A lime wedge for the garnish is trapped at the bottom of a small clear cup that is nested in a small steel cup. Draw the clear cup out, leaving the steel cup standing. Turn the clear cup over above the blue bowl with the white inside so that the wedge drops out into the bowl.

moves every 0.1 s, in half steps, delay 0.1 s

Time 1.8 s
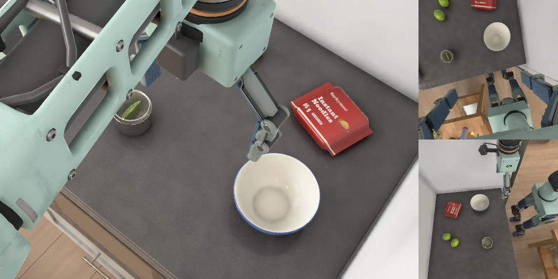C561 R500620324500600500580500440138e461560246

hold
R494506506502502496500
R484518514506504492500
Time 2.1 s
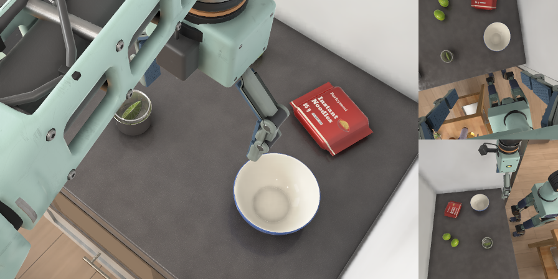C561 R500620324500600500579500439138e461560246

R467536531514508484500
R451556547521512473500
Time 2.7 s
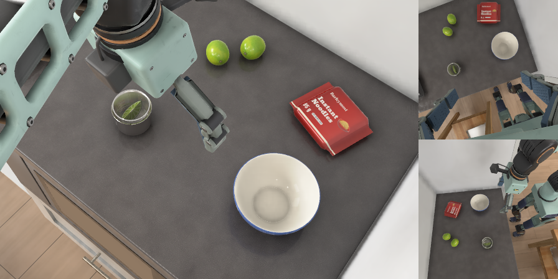C561 R491631332517598512574496433138e455559239

R479528525510506488500
R453562549519514473474
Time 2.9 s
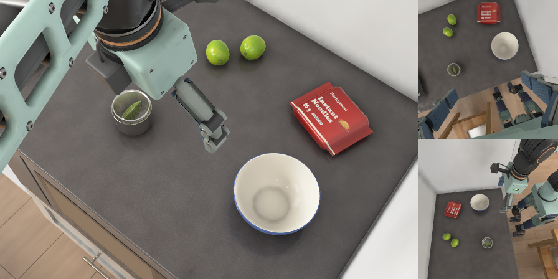C561 R491632333518597514573496432136e455559239

R440580564525516465500
R440584566527516465482
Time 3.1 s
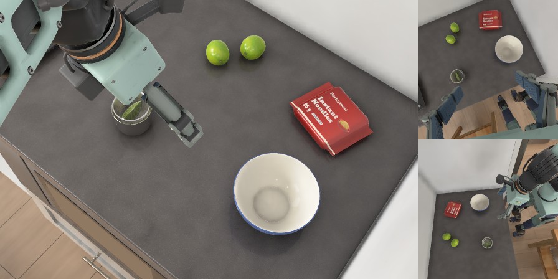C561 R485640339531593520568493427114e454559239

R442586566527516467500e496508566
R442590566529514467494
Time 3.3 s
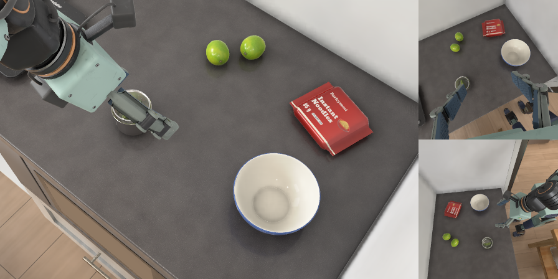C561 R479649346544586526562492422103e454560243

R440594570529514465500
R444594570529514465500
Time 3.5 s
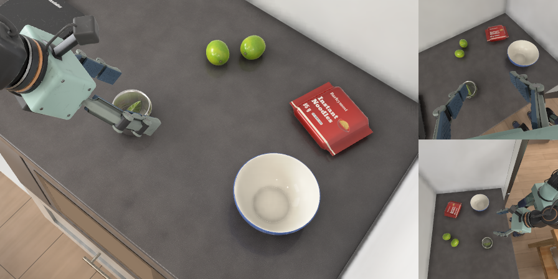C561 R472659352555577531557492418101e452561252

R452592567527514467500
R452594563527514469500
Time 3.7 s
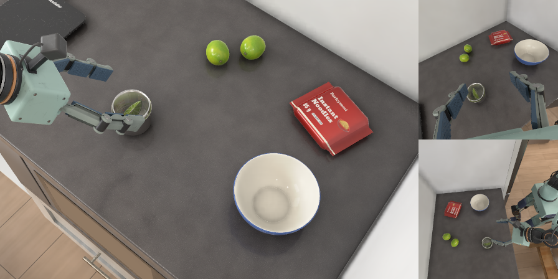C561 R467669360567566535551494414101e449566267

R460584555523512473500
R467572545519510475500
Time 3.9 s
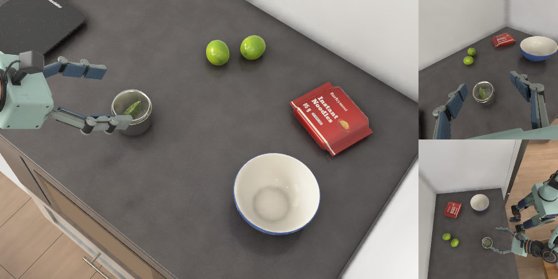C561 R461681368577552536544497410101e437581289

R479550533514506484500
R487530520510504490500
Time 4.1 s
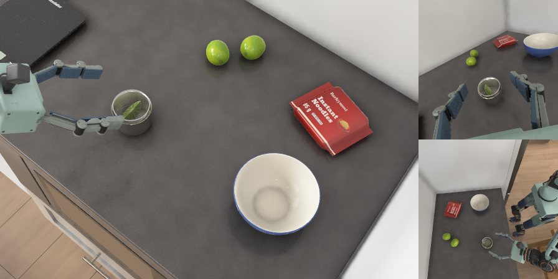C561 R458687372582545536541499409101e432589296

R494514508
hold
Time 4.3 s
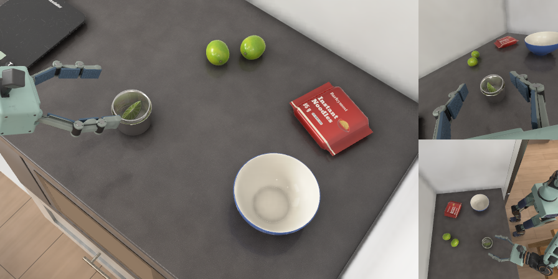C561 R457688373583542536540500408101e430591298

hold
hold
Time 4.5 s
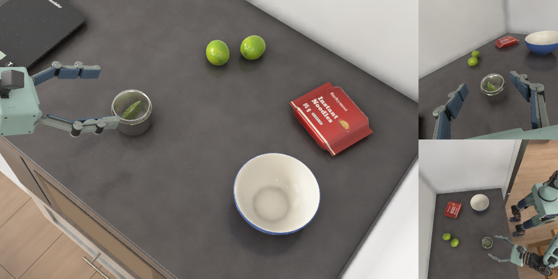C561 R457688373583542537540500409100e430592298

hold
R510508504
R522516505500500500496
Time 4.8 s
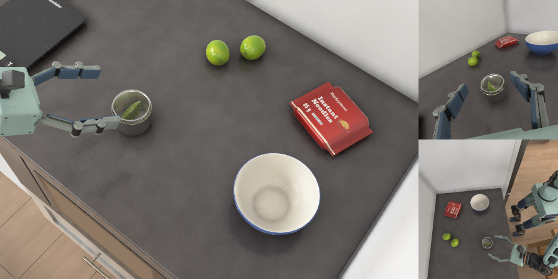C561 R457688373583542537541500409101e430592298

R532526509
R534530509500500500487
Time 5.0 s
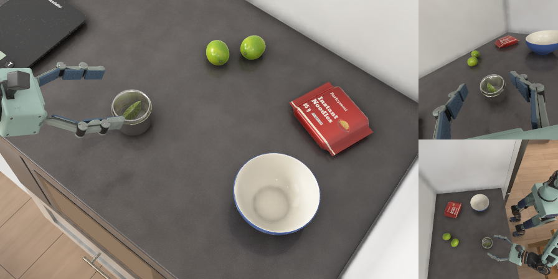C561 R460690373583542537540500409100e430593299

R532526509
R526522509500500500496
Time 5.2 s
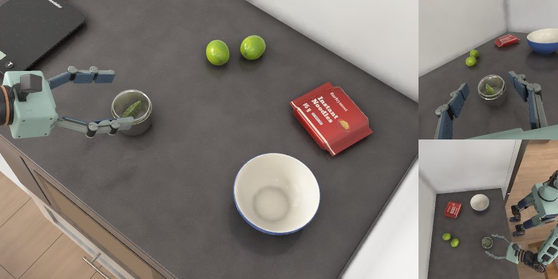C561 R463693374583542537540500409091e431595301

R516516506
R510510504
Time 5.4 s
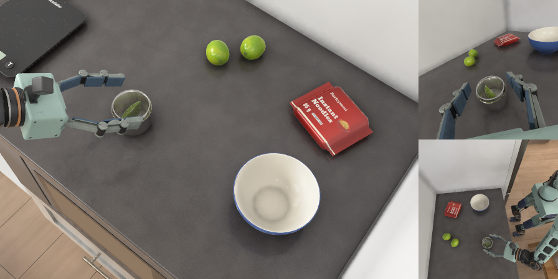C561 R467696376583542537540500408087e432597303

R504504502
hold
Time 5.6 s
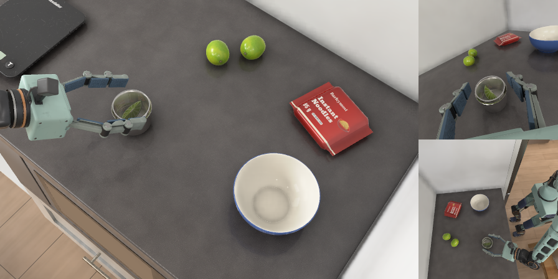C561 R468697376583542537540500409087e432597303

hold
R500500500500500500476
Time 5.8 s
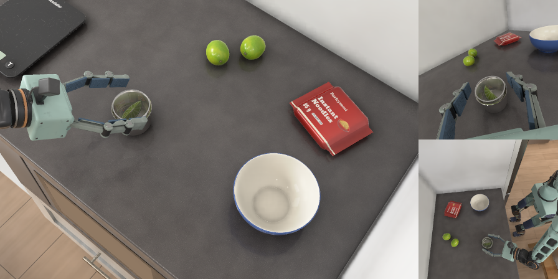C561 R468697376583542537540500409087e432597303

R500502500
hold
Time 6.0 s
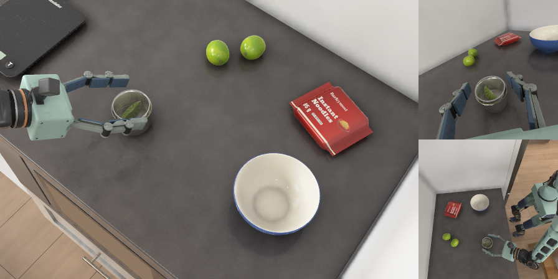C561 R468697376583542537540500409080e432597303

hold
hold
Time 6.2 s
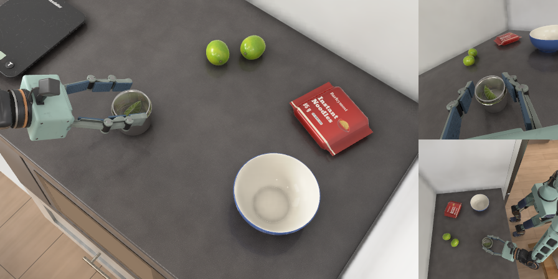C561 R468697376583542537540500409066e432597303

hold
hold
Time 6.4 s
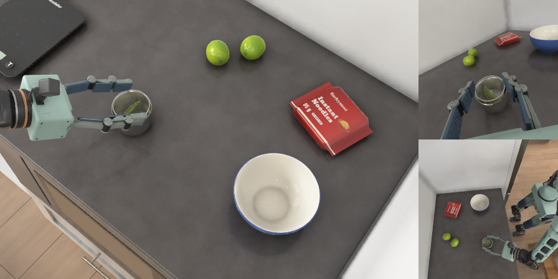C561 R468697376583542537540500409066e432597303

R500500500500500500495
hold
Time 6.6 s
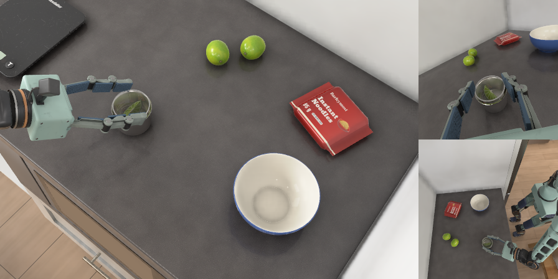C561 R468697376583542537540500409066e432597303

hold
hold
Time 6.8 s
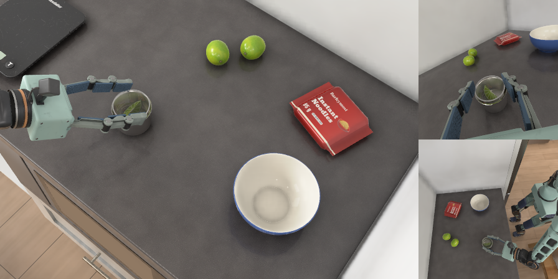C561 R468697376583542537540500409065e432597303

hold
R500490498
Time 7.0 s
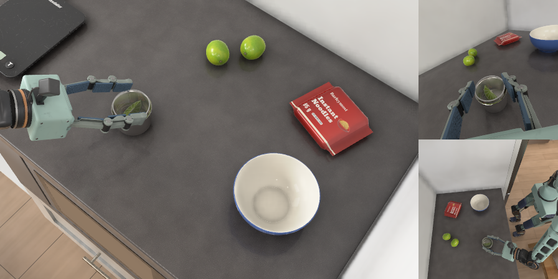C561 R468697376583542537540500409065e432597303

R500476498
R500456500
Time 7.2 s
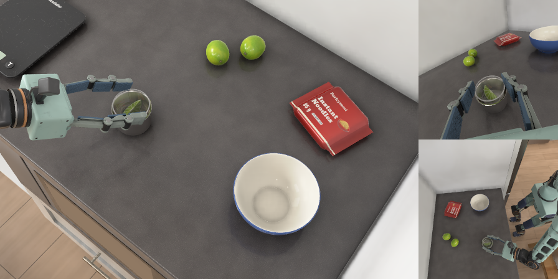C561 R468695376583542537541500409065e433595302

R502440500
R514430492
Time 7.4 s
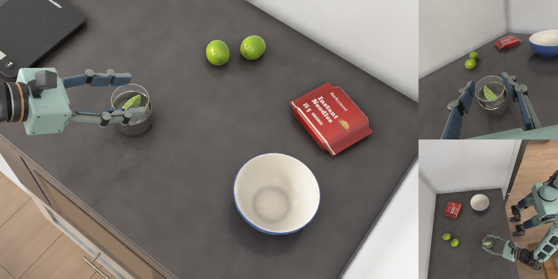C561 R468691376583542537541500409065e433594301

R531430479498502498500
R563444460496508496500
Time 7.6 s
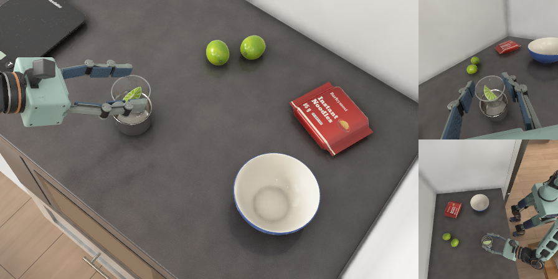C561 R471681374583542536540500408065e436586294

R592460441490512490500
R610476433480514487500
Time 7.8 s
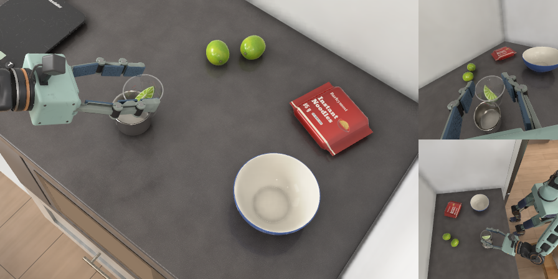C561 R481676368586541531536495407065e440582291

R610486433469512483500
R614496431459512483500
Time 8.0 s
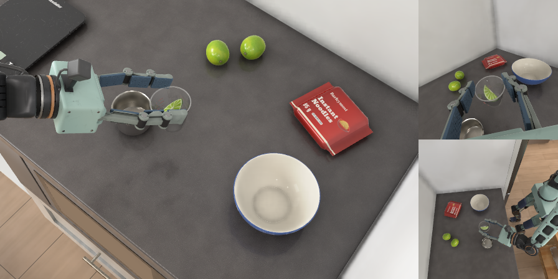C561 R493675360589538523532483407065e443580289

R612502431453510483500
R612508431450510486500e542508513
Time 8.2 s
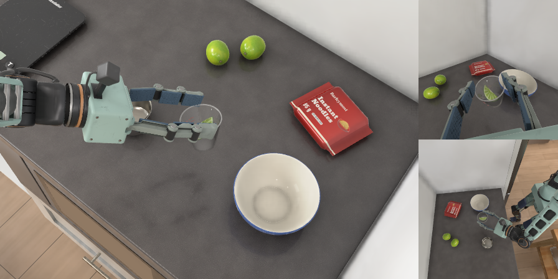C561 R506675353592536514527465410065e447580290

R612512433448510488500
R604516439450510491500
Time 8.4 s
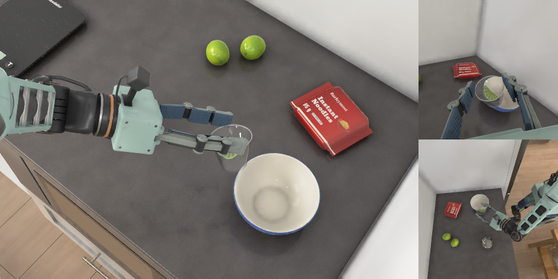C561 R518676346594533503521447418065e452582292

R586516447456510495500
R557512464468508497500
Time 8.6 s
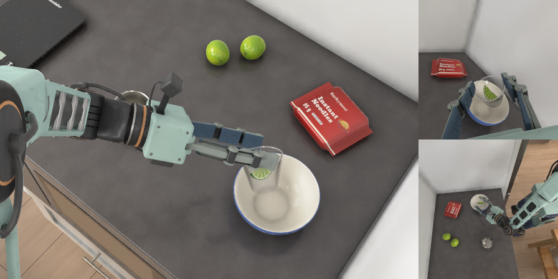C561 R526677341595531496518436425065e454583293

R533506479480504499500
R514502492
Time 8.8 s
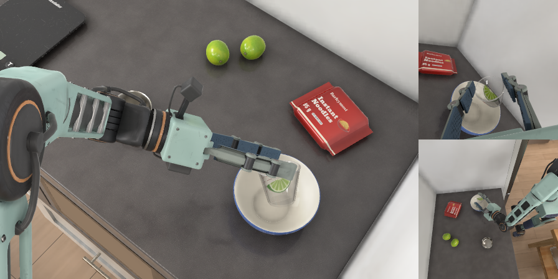C561 R532679337595529490515427433065e457585296

R504500498
hold
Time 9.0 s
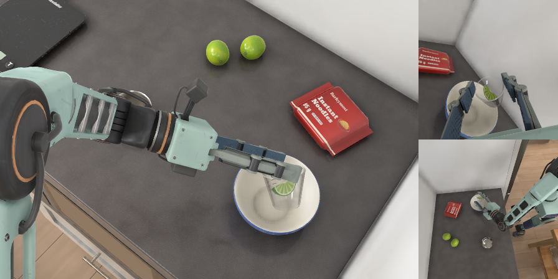C561 R533679337595529490515427434065e457585296

hold
R498500502492498500500
R498502502484494502500
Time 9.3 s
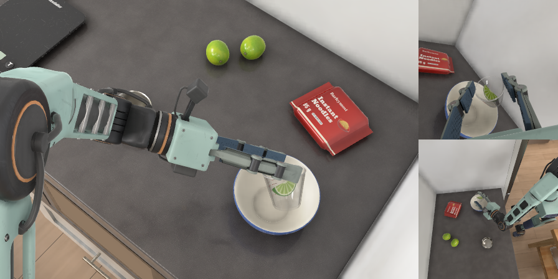C561 R533679337595529490516426434065e457585296

R500502500470490503500
R500502498460488505500
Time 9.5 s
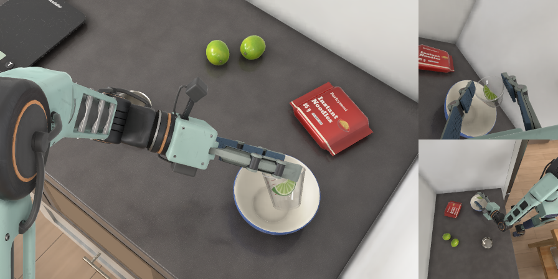C561 R533679337595529490518421441065e458586296

R500504498454486505500
R500502498450486505500
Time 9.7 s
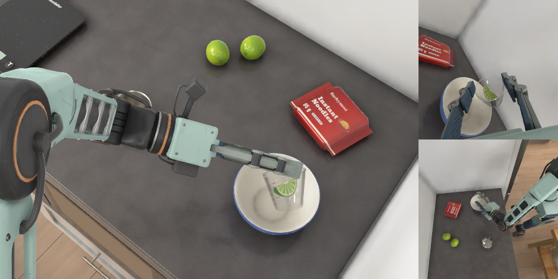C561 R533679337595530490522413455065e458586296

R502502498450486505500
R502504498452486505500
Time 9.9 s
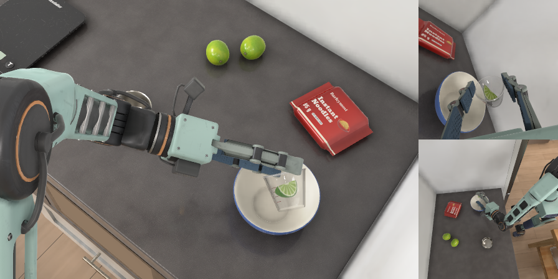C561 R533679337595529490526407474065e458586296

R500504498450484505500
R500504498448484506500
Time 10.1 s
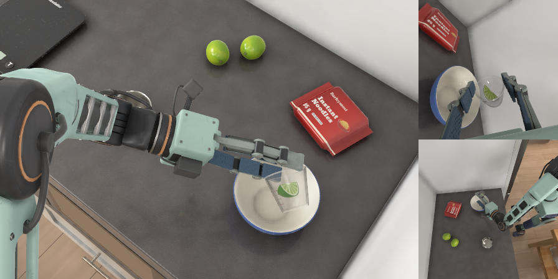C561 R533680337595529490528405488065e458586296

R500506498450486503500
R500508500454486499500
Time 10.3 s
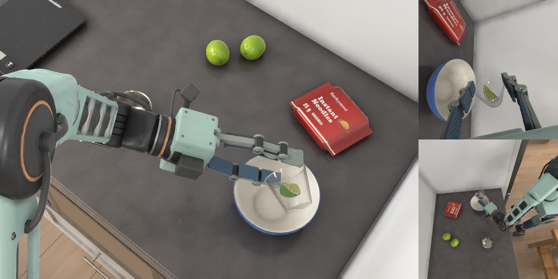C561 R533680336595529490530405509065e459586296

R498510500456488497500
R498512498456490497500
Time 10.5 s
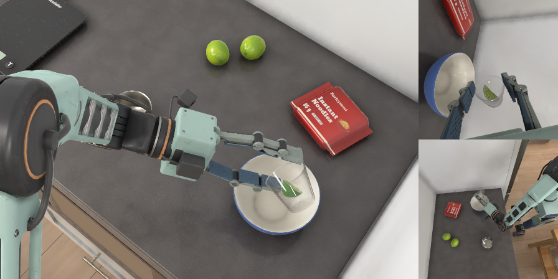C561 R533681336596526490528410532065e458588299

R498512500460490497500
R500512500462490497500
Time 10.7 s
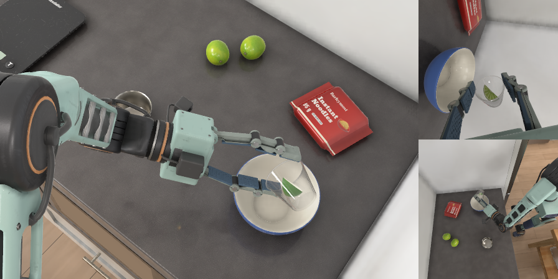C561 R533682336596524489526414544065e458590300

R500512498464492497500
R500510498468494497500
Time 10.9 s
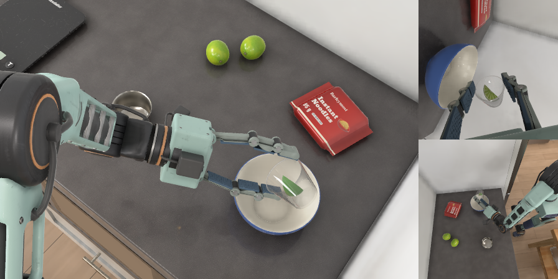C561 R533684336597521490523423560065e458593302

R498508498470494497500
R498508498472496497500
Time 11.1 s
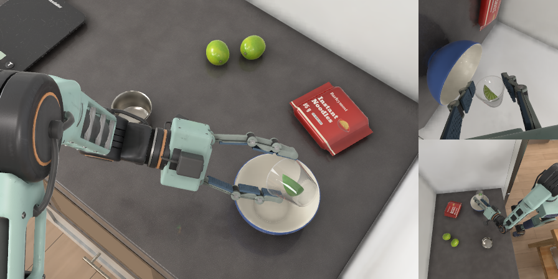C561 R533685336598519489521429567065e457594303

R500508498472496497500
R502508500474496497500
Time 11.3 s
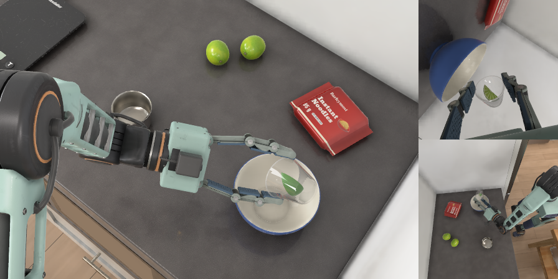C561 R532686336598516489518438577065e457596305

R500506500476496497500
R500506498476498499500
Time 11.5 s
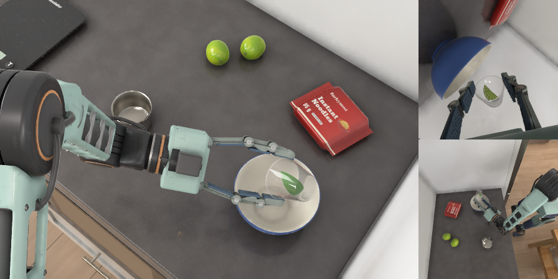C561 R533687336599514489516446583065e456598307

R500506498476498499500
R500504498478498499500
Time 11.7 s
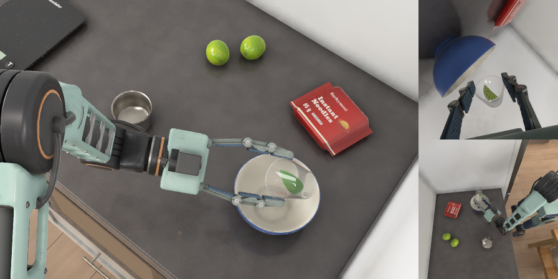C561 R532687336599512489516452586065e456599307

R500504498478496499500
R500504500478496501500
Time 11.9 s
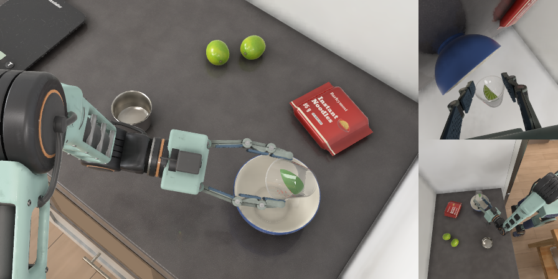C561 R532688335599510489514461591065e456600308

R500504500478498501500
R498502498478498501500
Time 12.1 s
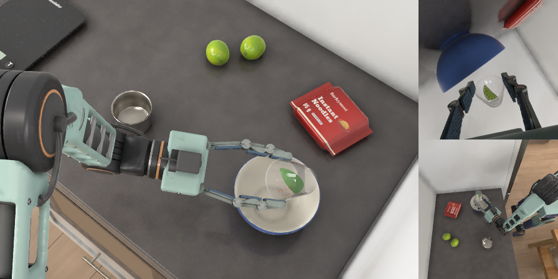C561 R533688335599510490513469594065e456601309

R498502498480498501500e508502502
R500500498482498501500
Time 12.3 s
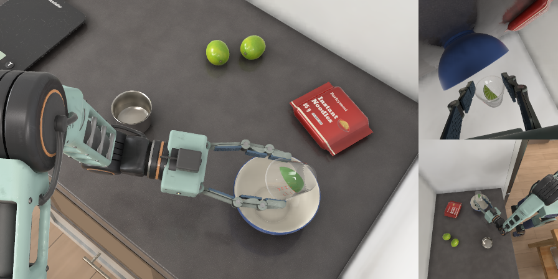C561 R532689335599509489513475596065e456601309

R502502500486500500500
R500502500492500502500
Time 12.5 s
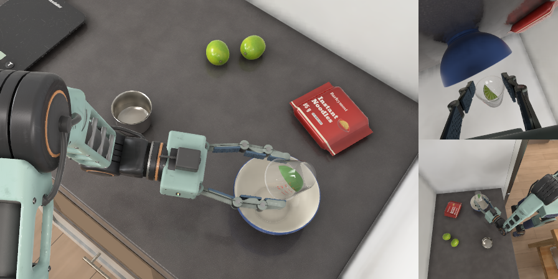C561 R532689335599508490512483598065e457602309

R500500500496500502500
hold
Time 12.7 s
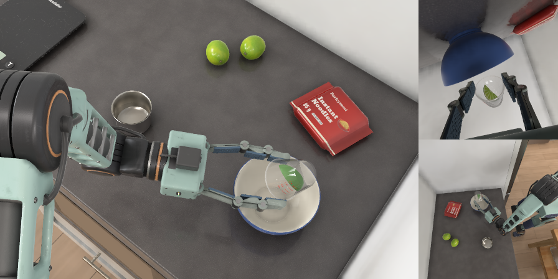C561 R532689335599509489512486598065e457602309

hold
hold
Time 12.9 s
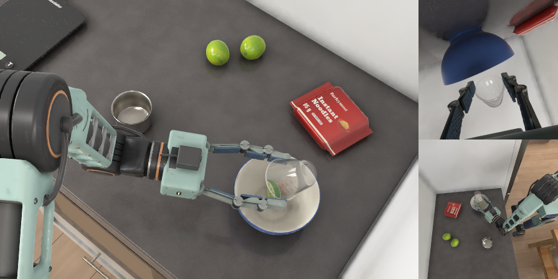C561 R532689335599509489512486598065e457601309

hold
hold
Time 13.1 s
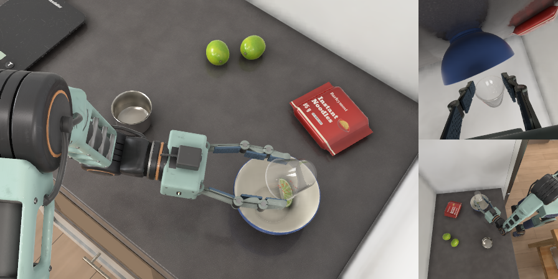C561 R532689335599509489512486598065e457601309

hold
R498494502514502498500
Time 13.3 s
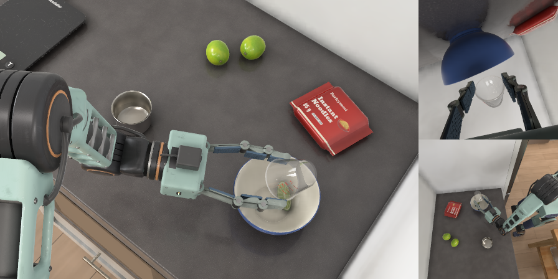C561 R532689335599509489512486598065e457601309

R494488504532502497500
R488478508558506496500
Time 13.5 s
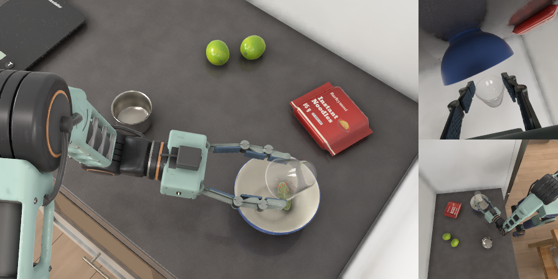C561 R532688335599509489513479597065e457600308

R482470513580508496500
R476468517590510497500
